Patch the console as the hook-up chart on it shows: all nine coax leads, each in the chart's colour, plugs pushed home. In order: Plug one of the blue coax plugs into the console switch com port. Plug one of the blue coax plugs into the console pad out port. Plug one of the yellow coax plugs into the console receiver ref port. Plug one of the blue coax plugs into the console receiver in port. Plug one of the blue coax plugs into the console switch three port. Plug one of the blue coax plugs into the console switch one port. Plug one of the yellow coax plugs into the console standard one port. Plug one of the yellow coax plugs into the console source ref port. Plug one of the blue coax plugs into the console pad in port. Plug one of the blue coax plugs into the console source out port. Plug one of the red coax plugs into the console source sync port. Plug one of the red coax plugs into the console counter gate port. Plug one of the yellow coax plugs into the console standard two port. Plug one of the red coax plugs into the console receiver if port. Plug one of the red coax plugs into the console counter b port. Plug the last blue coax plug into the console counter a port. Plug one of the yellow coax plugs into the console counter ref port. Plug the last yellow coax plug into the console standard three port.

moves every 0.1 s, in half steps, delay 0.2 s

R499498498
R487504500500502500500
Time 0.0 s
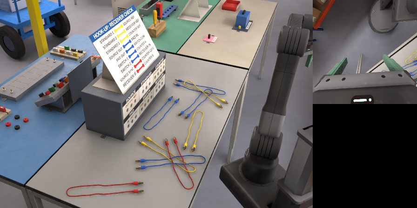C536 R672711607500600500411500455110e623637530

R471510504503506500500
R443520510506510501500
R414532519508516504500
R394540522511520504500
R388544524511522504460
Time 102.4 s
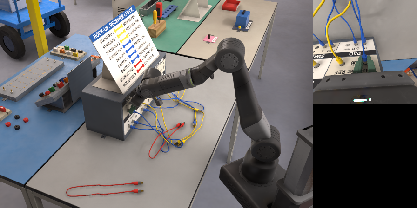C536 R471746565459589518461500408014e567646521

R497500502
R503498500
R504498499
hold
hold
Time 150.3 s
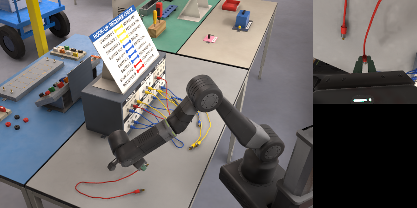C536 R488770502533589530433500574014e542665488

R562474596502468499500
R562478596500470500500
R563478598501472502500
R561480599503472500500
R560484600502472499500
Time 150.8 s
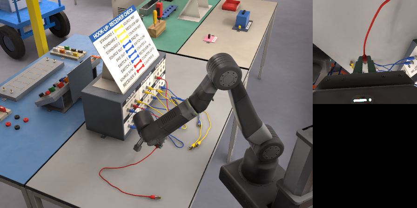C536 R505763528523589538414500551014e559651500

R557486600500472500500
R555486601500470500500
R554486602500470500500
R551490602501468502500
R548492601503468500500
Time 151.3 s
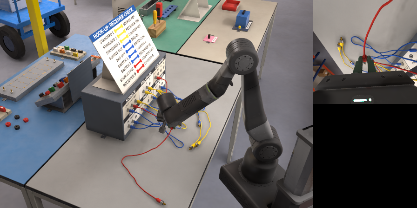C536 R521758555512589543403501526014e575642511

R547492600503466500500
R543492601500466500500
R537492600500464500500
R533494598503462500500
R528496594503462500500
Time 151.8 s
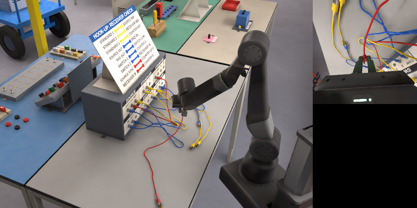C536 R534756585496590544400500490014e588639522

R523496588501464502500
R517496580501468502500
R511496572502470499500
R509496566502470499500
R508498561500472500500
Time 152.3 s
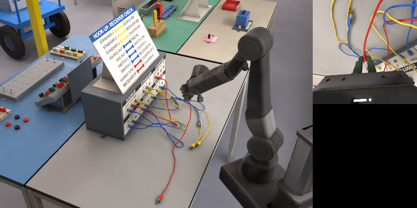C536 R540756608481589541409500458014e590640531

R505498561500472500500
R504498562500470500500
R502502566500468500500
R497502572502466499500
R490506580502462499500
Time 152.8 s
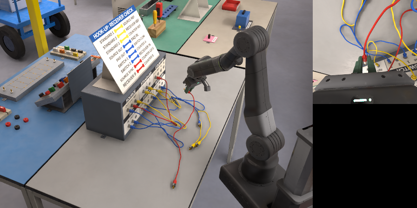C536 R541756626470589534424499435014e589643542

R482510586500460500500
R466520588500460500500
R451528584501464502500
R437536569501474502500
R432540553500482500500
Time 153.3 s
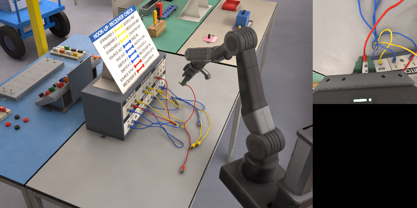C536 R533761649460589521452499412014e582655564

R438538537502490499500
R449532525503496500500
R465520514
R480512507
R492504503
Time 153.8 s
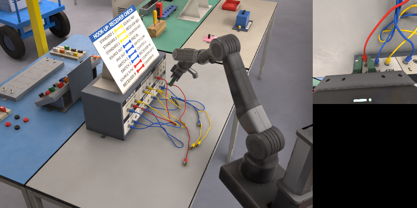C536 R518771659459589518460500408014e572668575

hold
hold
R502498499
hold
R500498497
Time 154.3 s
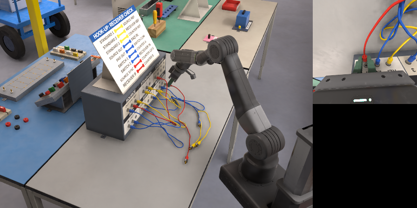C536 R517771660459589518460500408014e571669576

hold
hold
hold
R497498500500498500500
R491496502
R490498503
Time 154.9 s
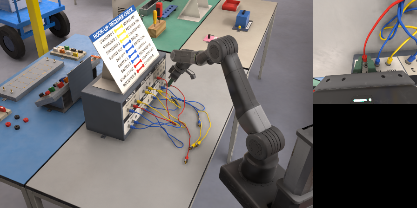C536 R517771660459589518461500408014e571669576

R488498504
R486498505
R485498504
R482498506
R479498508
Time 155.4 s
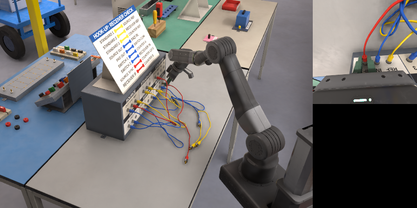C536 R514771661459590517461500408014e570670577

R480500507
R485500506
R494500502
R500500500
R502500499
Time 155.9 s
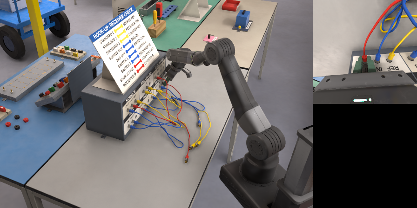C536 R512771662460590517461500408014e568672577

hold
hold
R500498497
hold
hold
hold
R502498499500500500516
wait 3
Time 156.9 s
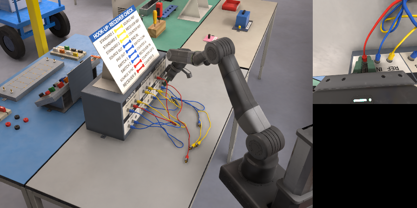C536 R512771662459590518461500408014e568671577

hold
hold
R502490499
R503474498
R507448492501498502500
R513416480500494503500
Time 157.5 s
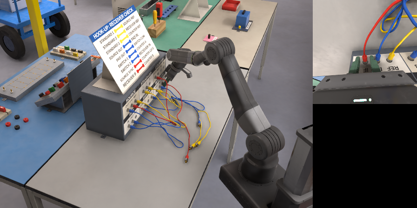C536 R512770662459590518461500408030e569671577

R517394462498488501500
R521398434500478500500
R522420409500466500500
R524454385500458500500
R523486370500452500500
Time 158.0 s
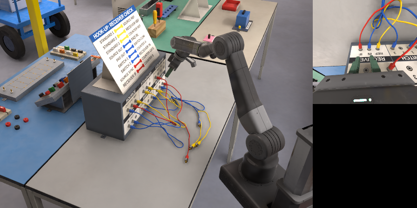C536 R515749653456589514470500405030e576659567

R522510366500450500500
R521522367497450500500
R521530367497448500500
R522534366498448501500
R522536366500450500500
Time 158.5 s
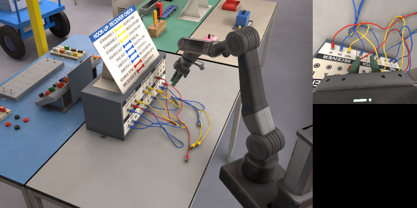C536 R521745620454589494513500401030e585647550

R521536367500450500500
R522536369497450500500
R524538368497450500500
R522538369500450500500
R522536369500452500500
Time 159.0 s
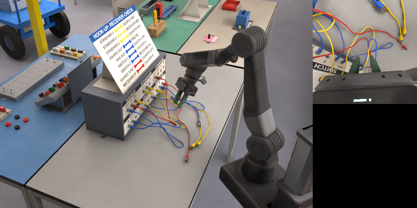C536 R527756581463589472560500420030e587642537

R523534370497452500500
R523534373497452500500
R522536379498452501500
R522538389498458501500
R517538410500466500500
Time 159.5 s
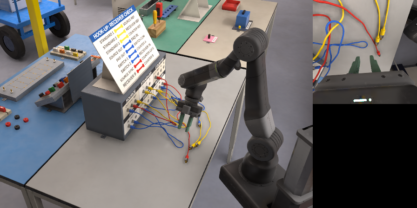C536 R533766545479588458589500455030e585640528

R512536436500476500500
R506530465497486500500
R503522488
R503510498500498500500
hold
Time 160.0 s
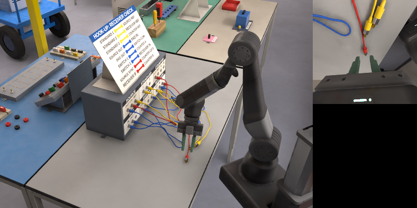C536 R536775527490588454597500478030e579642525

hold
hold
R499512496
R497524490500498500500
R498530491
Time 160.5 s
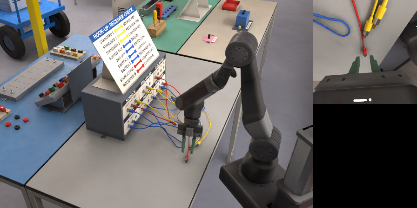C536 R536777527490588454598500478030e576643526

R502530496
R503522500
R503512500500500500470
hold
R502502499
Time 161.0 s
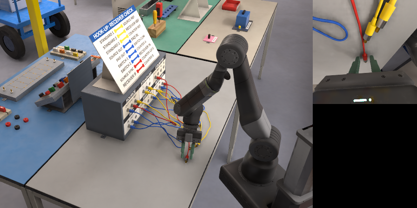C536 R536784526491588454598500479030e570646528

hold
hold
R501498502
R501496502
R502484503501502502500
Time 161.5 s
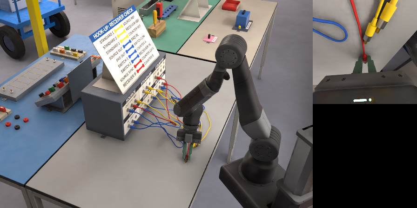C536 R536784526491588454598499479014e569646528

R502468509501504502500
R499450536500514500500
R496438565500524500500
R495442594500534500500
R494452609500542500500
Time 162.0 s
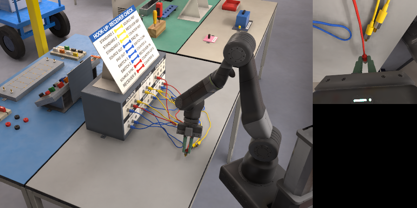C536 R535776531487588455596500472014e576643527

R491462619500544500500
R491468622500546500500
R491470622500546500500
R492470623500546500500
R490470624502548499500
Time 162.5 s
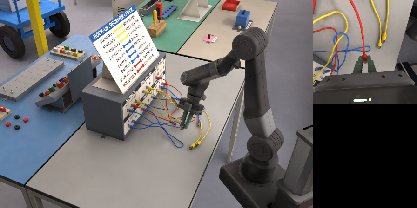C536 R533763566469588464574500433014e587641535

R490470624502548499500
R490470624501546502500
R492470626501548502500
R492470623502548499500
R492470623502548499500
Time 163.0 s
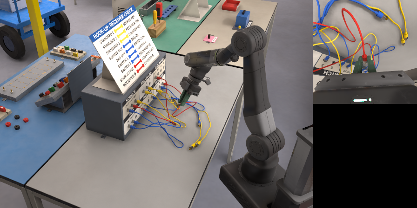C536 R530755600456588481538499407014e588644546

R490472624501548502500
R492472626501548502500
R490472624503546500500
R489474623502546499500
R483478618502544499500
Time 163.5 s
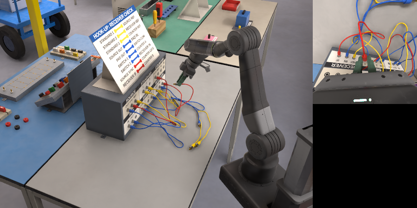C536 R529748632453588500498499400014e586649555

R479486608503540500500
R472496586501530502500
R468504561501520502500
R472508536503512500500
R479508516
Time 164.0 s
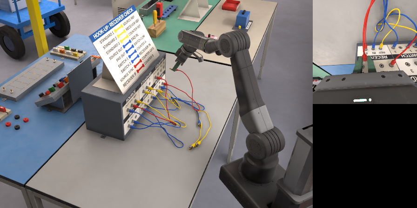C536 R523745661456589516464499407014e580658568

R491504504
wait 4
R500498497
hold
hold
R500498497
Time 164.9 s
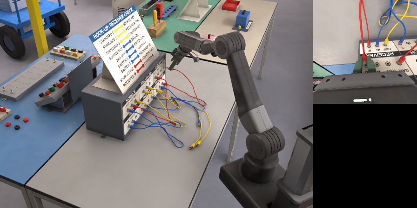C536 R519746664457588519460500408014e577662571

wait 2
R493498500
R485498504
R484498505
R486498505
R486498505
R486498505
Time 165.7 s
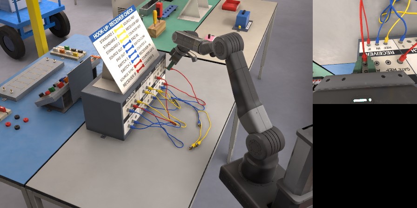C536 R516746665457588519460500408014e575664572

R482498506
R479498508
R480498507
hold
R496498501
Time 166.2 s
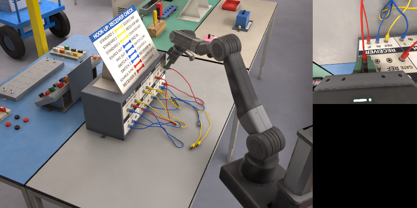C536 R514746666458589518461500408014e573666574

R502498499
hold
R500498497
R500498497
hold
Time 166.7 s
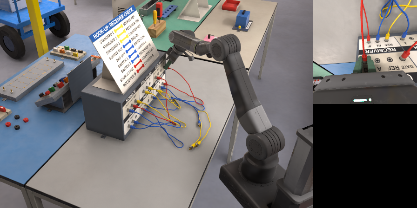C536 R513746667457589518460500408014e573666574

R500498497500500503516
hold
R500498497500500500500
hold
hold
hold
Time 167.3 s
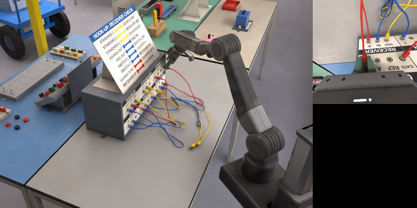C536 R513746667457588519460500408014e573666574

R503496498
R508482494500498500500
R518468484500492500500
R535464456501474502500
R547472430501454502500
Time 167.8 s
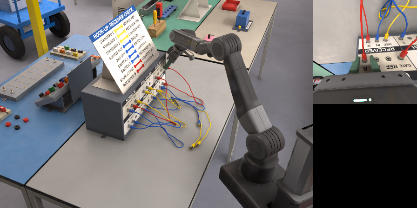C536 R514744666457588518461500408030e574665573

R551490415500440500500
R550508410499434498500
R549520406499432498500
R549524406499432498500
R551526405497432500500
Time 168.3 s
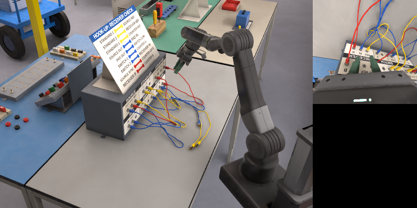C536 R528742643453588493516500401030e584655565

R551530405498430501500
R550530403500430500500
R550530403499430498500
R551530405499430498500
R552532406499430498500
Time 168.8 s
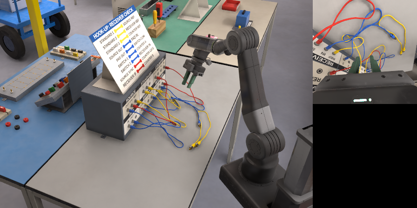C536 R541750617467588466572500431030e587651560

R552532406499432498500
R549532411500434500500
R541536427500446500500
R531538444502460499500
R519534468500476497500
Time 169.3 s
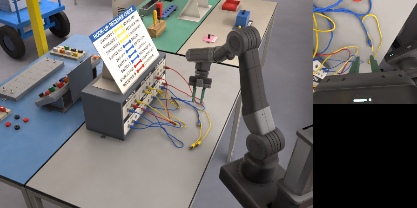C536 R553758596490588454598501480030e586649555

R509524486499488498500
R504514495
hold
hold
hold
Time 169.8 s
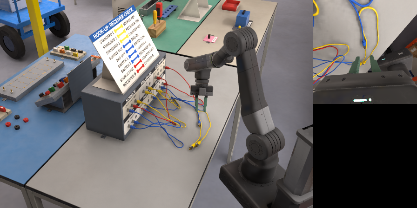C536 R556765590498588453600500496030e583649554

R498516494501498502497
R496538491501496502500
R497558492500496500500
R498570497
R499562498
R502544499
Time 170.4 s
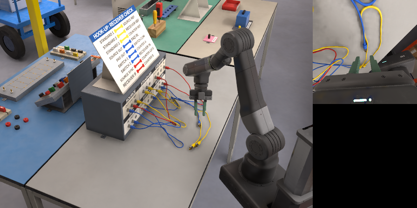C536 R556773589499588453600500498030e580652558

R503526498
R503514498500500500473
R502506499
hold
hold
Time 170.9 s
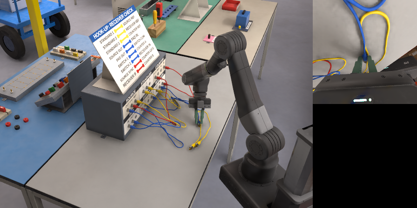C536 R556784588499588452600500498014e575657564

R499500498
R498486501503502500500
R496468505503506500500
R488440521500522500500
R477422542498540501500
R465426564500556500500
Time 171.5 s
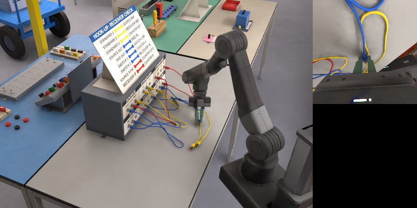C536 R555781589498588453600500496013e577656562

R459440575500568500500
R455450581500574500500
R457452582501576502500
R457454582501576502500
R457456582501576502500
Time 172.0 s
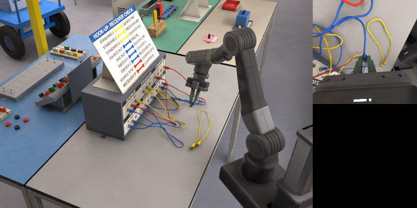C536 R544762609472588463579499439013e585652561

R457456582500574500500
R458458581500574500500
R458460581501574502500
R458462581503572500500
R456468578502568499500
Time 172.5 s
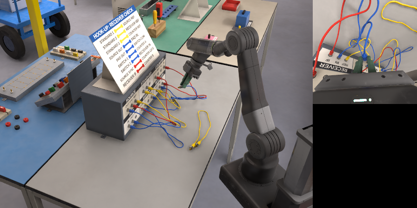C536 R532750632454588490520499402013e586652561

R454478572500562500500
R453492560501548502500
R453504545503532500500
R463508528502518499500
R476508515
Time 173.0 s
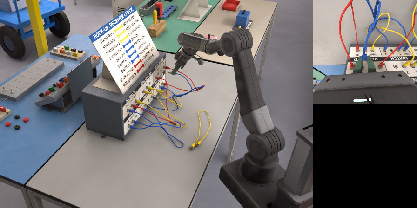C536 R520744652456588516465499406013e578656564

R491506504
R499500498501500502500
hold
hold
hold
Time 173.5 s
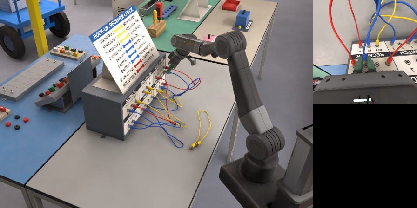C536 R515746655457588518460500408013e576658565

R492496503
R486494508501502502500
R485498506
R488498504501500502500
R488498504
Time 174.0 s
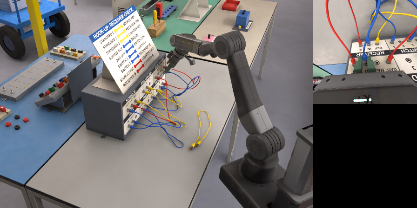C536 R513746656456588519460500409014e575659566

R486498505
R482500509
R479500508
R482500509
hold
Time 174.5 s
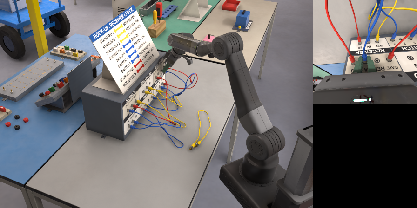C536 R510745657457588518460499408014e573661567

R495500504
R500500500
R502500499
hold
hold
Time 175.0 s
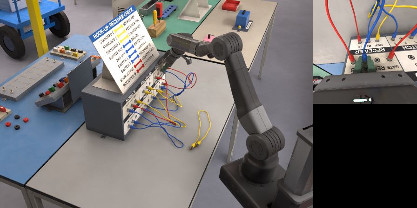C536 R509746657456588519460500408014e573661568

R500500500500500500517
hold
hold
hold
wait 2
R505490494
